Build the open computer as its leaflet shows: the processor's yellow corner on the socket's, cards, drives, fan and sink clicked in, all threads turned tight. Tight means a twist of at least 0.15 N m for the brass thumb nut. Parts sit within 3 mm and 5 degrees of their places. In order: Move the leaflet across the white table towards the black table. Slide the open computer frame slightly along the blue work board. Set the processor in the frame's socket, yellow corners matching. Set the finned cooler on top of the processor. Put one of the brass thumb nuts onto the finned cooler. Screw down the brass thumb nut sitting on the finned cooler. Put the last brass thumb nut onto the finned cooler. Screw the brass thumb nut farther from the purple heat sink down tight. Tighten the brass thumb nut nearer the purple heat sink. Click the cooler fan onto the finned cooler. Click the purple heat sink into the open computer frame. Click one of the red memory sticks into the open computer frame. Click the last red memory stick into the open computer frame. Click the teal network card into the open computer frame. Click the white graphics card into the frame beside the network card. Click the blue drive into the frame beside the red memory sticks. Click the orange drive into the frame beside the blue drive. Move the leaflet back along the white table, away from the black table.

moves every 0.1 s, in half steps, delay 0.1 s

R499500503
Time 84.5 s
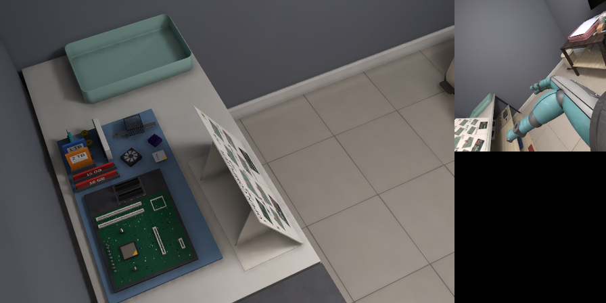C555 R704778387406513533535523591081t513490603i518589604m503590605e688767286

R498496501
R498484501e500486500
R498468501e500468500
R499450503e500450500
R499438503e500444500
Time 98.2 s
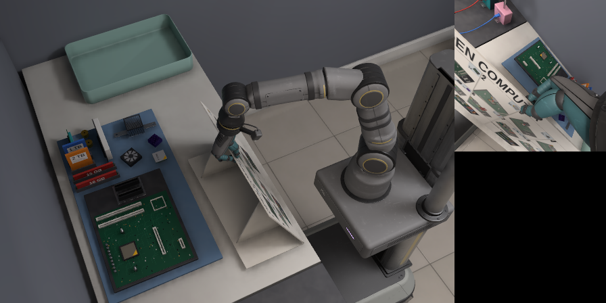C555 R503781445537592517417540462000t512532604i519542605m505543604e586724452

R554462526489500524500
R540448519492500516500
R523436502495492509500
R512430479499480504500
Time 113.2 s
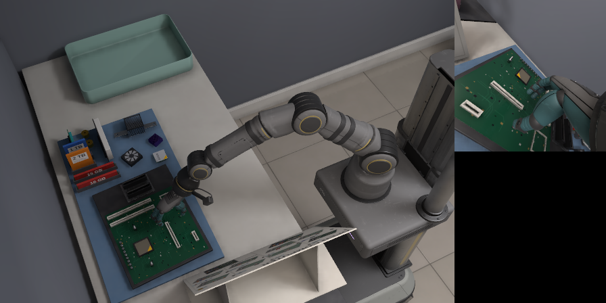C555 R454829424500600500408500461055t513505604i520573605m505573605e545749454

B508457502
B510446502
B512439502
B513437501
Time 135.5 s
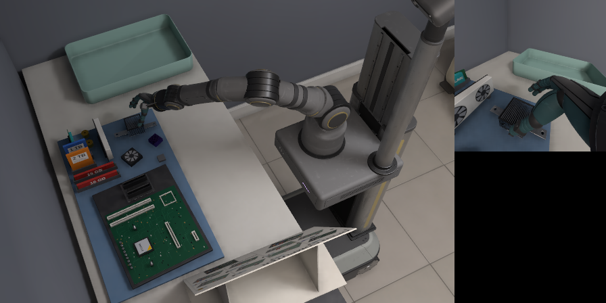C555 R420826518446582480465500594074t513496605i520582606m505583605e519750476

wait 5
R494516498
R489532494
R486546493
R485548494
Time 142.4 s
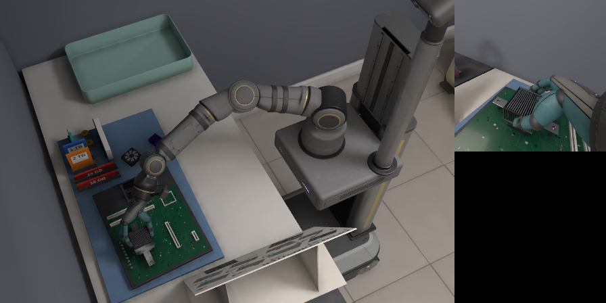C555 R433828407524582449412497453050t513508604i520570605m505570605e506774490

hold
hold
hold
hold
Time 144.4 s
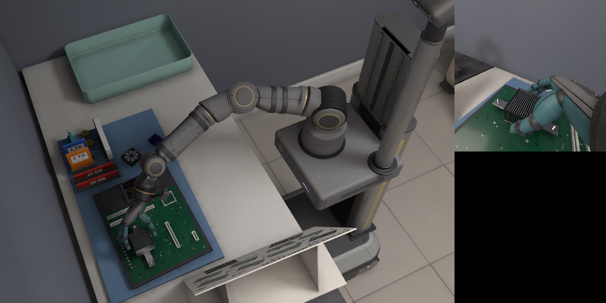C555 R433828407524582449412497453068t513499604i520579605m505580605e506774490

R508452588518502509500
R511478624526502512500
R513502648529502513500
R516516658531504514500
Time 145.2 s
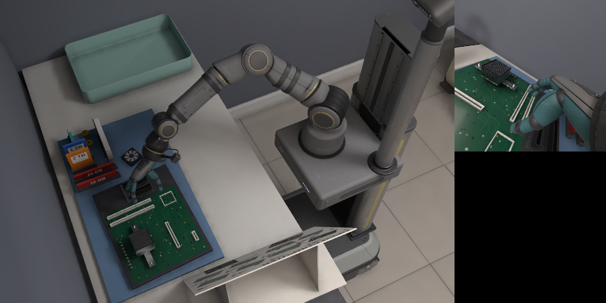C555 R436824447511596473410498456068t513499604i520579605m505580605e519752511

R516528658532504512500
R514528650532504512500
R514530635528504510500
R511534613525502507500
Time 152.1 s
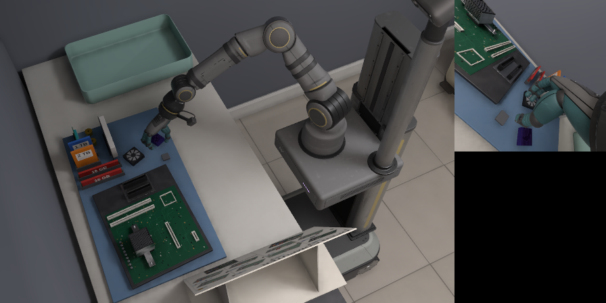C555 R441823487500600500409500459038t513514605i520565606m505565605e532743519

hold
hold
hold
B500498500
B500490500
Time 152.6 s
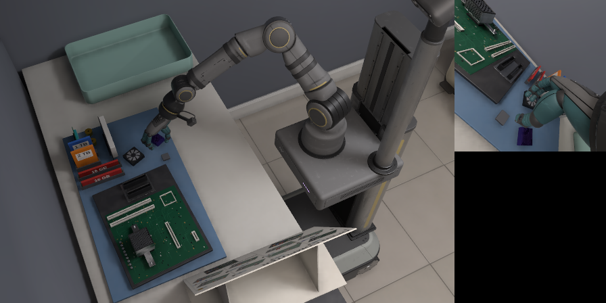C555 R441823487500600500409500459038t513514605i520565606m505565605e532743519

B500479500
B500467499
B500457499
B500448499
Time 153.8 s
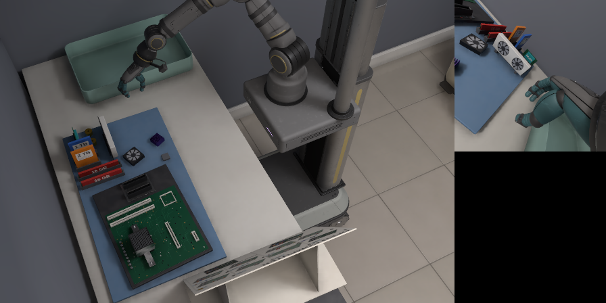C555 R415823545500600500409500459038t513514605i520565606m505565605e508743573

B500445499
B500453500
B500463500
B500474500
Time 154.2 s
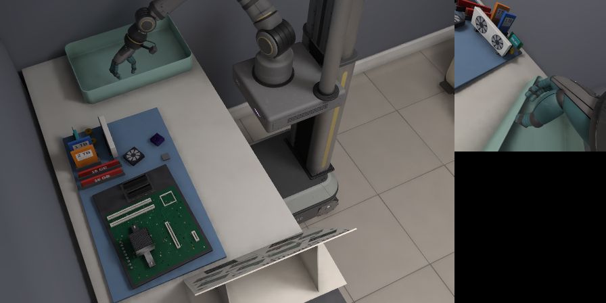C555 R406823567500600500409500459038t513514605i520565606m505565605e497743597

B500486500
hold
hold
hold
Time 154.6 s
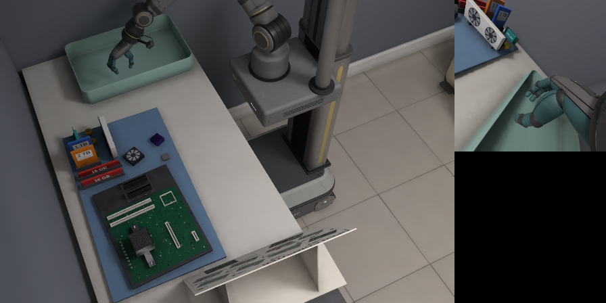C555 R405823570500600500409500459038t513514605i520565606m505565605e496743601

hold
hold
R489482479498508499500
R476466455494518498500
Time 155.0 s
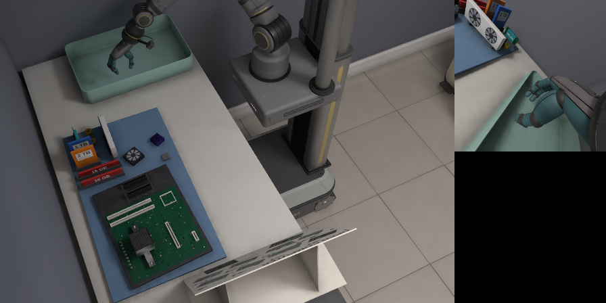C555 R405823569500600500409500459038t513514605i520565606m505565605e496743601

R457462414489536496500
R441472383485550495500
R429484357482560496500
R423492349481564499500
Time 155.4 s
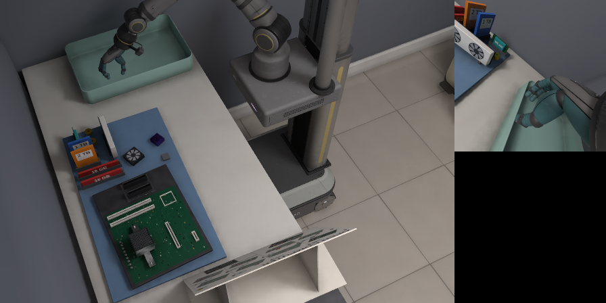C555 R398818556502600494402501478038t513514605i520565606m505565605e492741590

R423496344480566501500
R422500346482566504500
R428516353483562505500
R435538368485554505500
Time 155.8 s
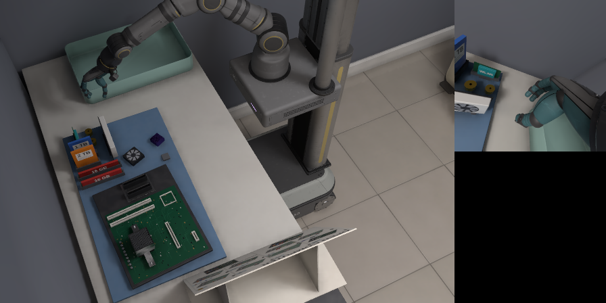C555 R384818528498598482402501518038t513514605i520565606m505565605e481750562

R453562400489540507500
R469576433492528505500
R483570464
R493554485
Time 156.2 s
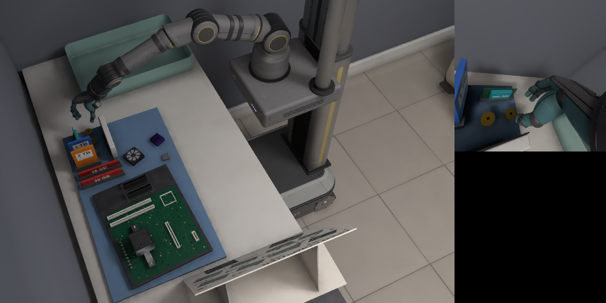C555 R378828514492597478407500536038t513514605i520565606m505565605e476765550

R498530495
R499514502
hold
hold
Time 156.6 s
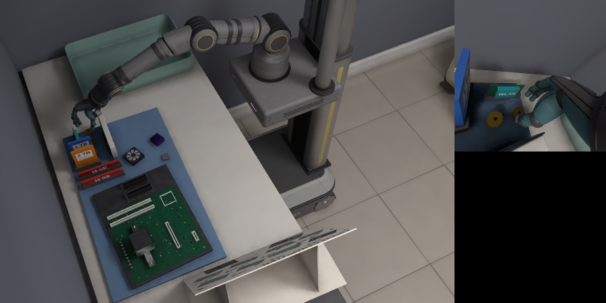C555 R377832513491597477407500537038t513514605i520565606m505565605e476767549

R499500502
hold
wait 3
R504518499
R506536500
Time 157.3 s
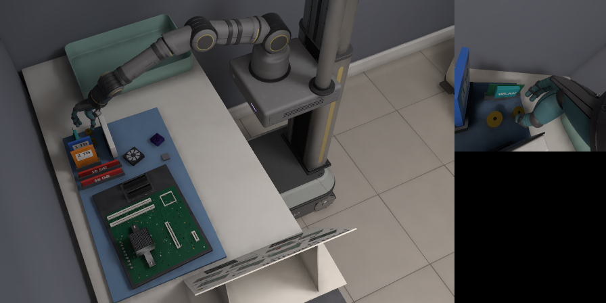C555 R377832513491597477407500537038t513514605i520565606m505565605e476768549

R505544498
R501536496
R501522498
hold
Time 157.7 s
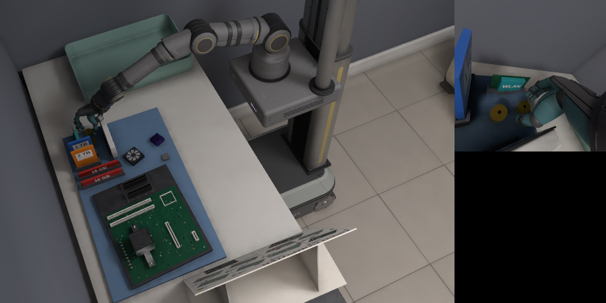C555 R378839513491597478407500537038t513514605i520565606m505565605e475769548

hold
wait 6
Rt500505500i500495500m500495500
hold
Rt500505500i500494500m500494500
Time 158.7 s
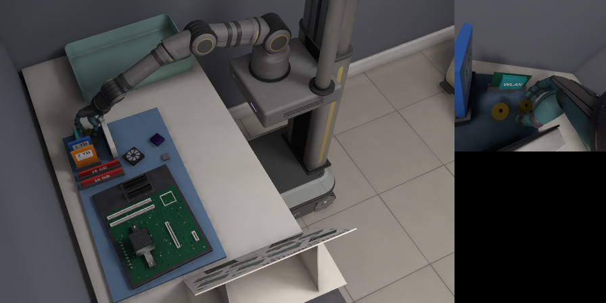C555 R378840513491597477407500537033t513516605i520562606m505562606e475770548

Rt500505500i500494500m500494500
Rt500505500i500494500m500494500
Rt500505500i500494500m500494500
Rt500505500i500494500m500494500
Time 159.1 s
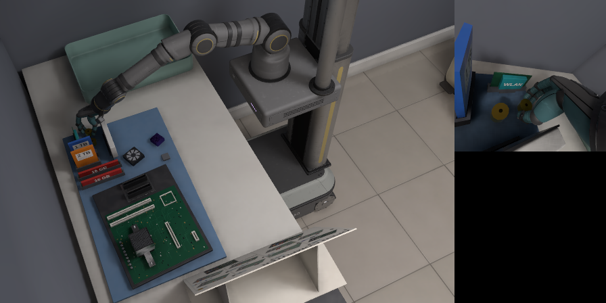C555 R378840513491597477407500537022t513521605i520556606m505556606e475770548

Rt500501499i500498499m500499499
Rt500507498i499497499m500498499
Rt501513496i499495498m500496497
Rt501516496i499493498m500494498
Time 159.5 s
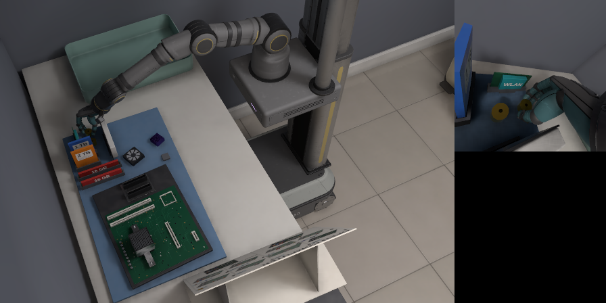C555 R378840513491597477407500537019t513522605i520554606m505553605e475770548

Rt501514496
R499480502i498492497
R499452502m499493497e502478511
R499414502t502514496e507462515
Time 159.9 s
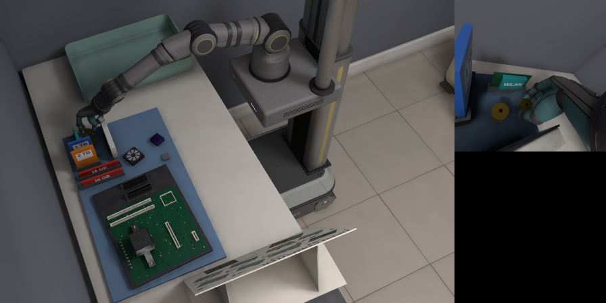C555 R378839513491597478407500537017t512524604i520554605m506553605e475770548

R500384500e511456517
R499372502
R502378501
R502402501
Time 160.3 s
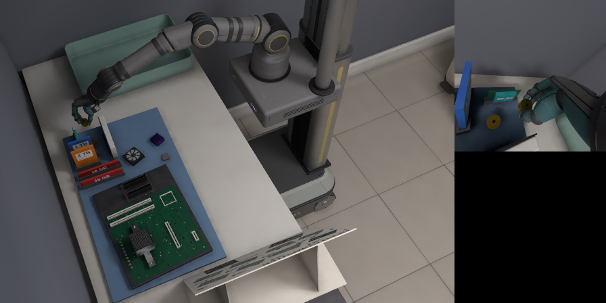C555 R378824513491597477407500537017t512523604i520554605m505553605e477764550

R502428501
R499456502
R499476502
hold
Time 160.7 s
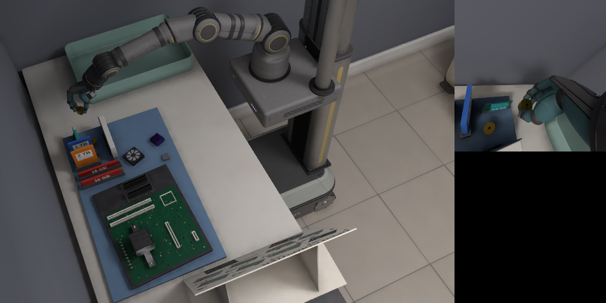C555 R378810513491597477407500537017t512523604i520554605m505553605e478760551

hold
hold
hold
B500506500
B500515500
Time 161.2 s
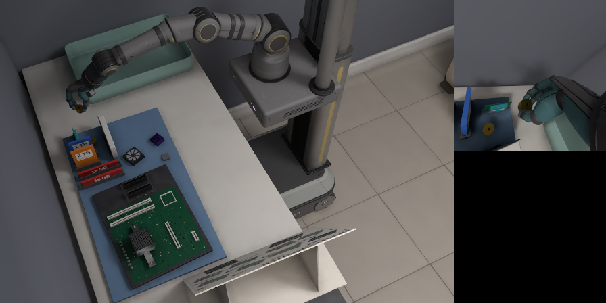C555 R378809513491597477407500537017t512523604i520554605m505553605e478760550

B500527500
B500538501
B500548501
B500556501
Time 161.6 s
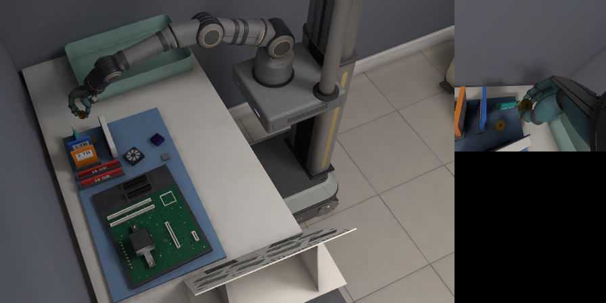C555 R382809505491597477407500537017t512523604i520554605m505553605e482760542

B500563501
B500568501
B499571501
B499572501
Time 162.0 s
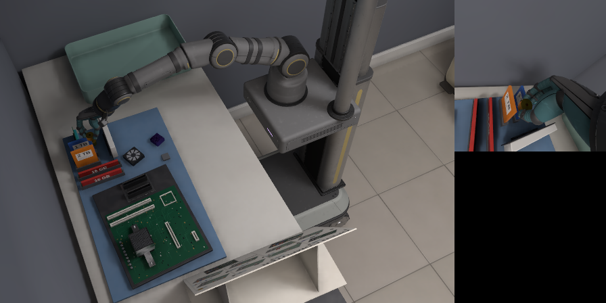C555 R392809482491597477407500537017t512523604i520554605m505553605e492760520

B500572502
B500569501
B500565501
B500559501
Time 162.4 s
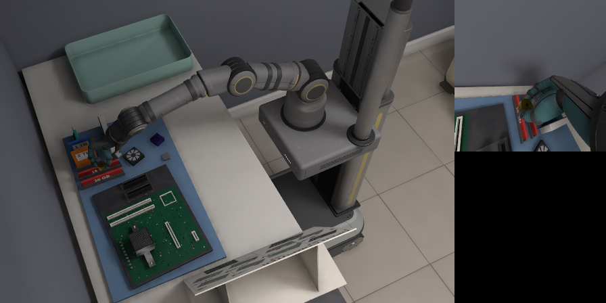C555 R406809452491597478407500536017t512523604i520554605m505553605e507760488

B500551501
B500542501
B500531500
B500520500
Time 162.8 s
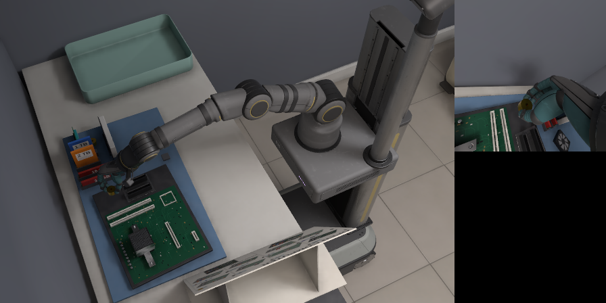C555 R414809433491597478407500536017t512523604i520554605m505553605e515760471

hold
hold
hold
hold
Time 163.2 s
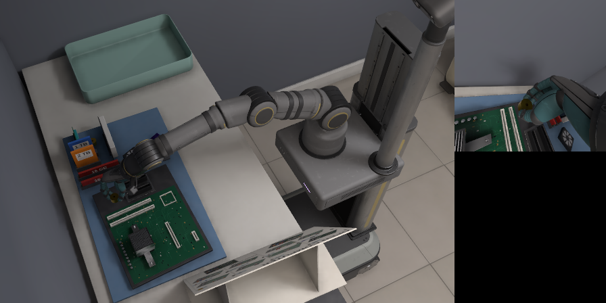C555 R416809431491597477407500536017t512523604i520554605m505553605e515760469

hold
hold
hold
R505492498500484500500
R510490491500468500500
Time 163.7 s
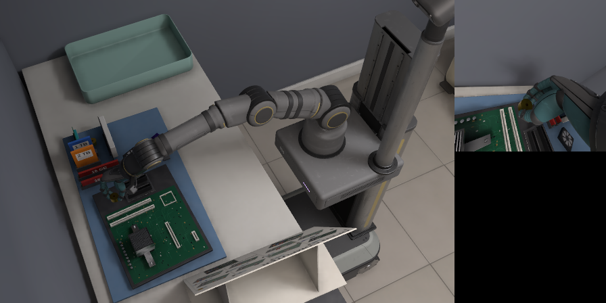C555 R416809431491597477407500536017t512523604i520554605m505553605e516760470

R518504485500442500500
R524524477500424500500
R527544474498412499500
R528554470498408499500
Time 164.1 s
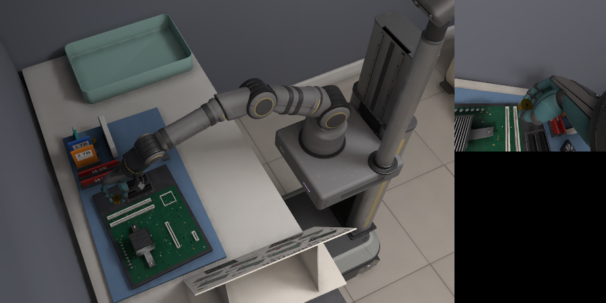C555 R419811428499597476400500505017t512523604i520554605m505553605e515757477

R528558472498408499500
R527558474497410501500
R523554479497420501500
R520550482497434501500
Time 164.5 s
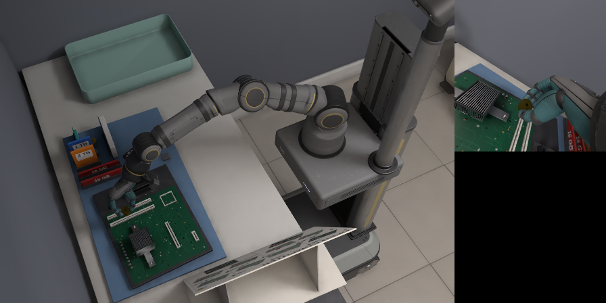C555 R423819424510597478408501462017t512523604i520554605m505553605e510763483

R513542488498454499500
R510536491500470500500
R506522496500484500500t503514496i499492498
hold
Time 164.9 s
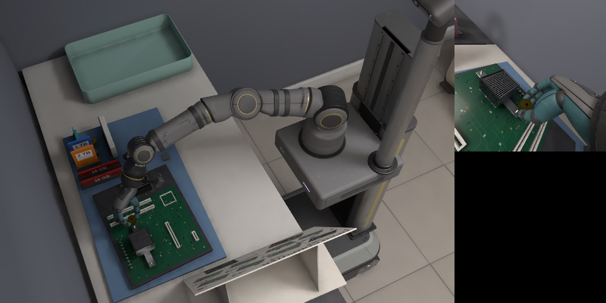C555 R426827421516597482424500434017t512523604i520554605m505553605e507775483

hold
hold
hold
hold
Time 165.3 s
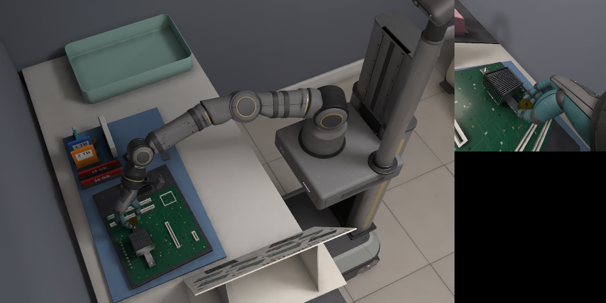C555 R426828421516597482426500433017t514523604i520554605m505553605e507776483

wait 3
R498506499
R498512499
R499516497
R498516499
hold
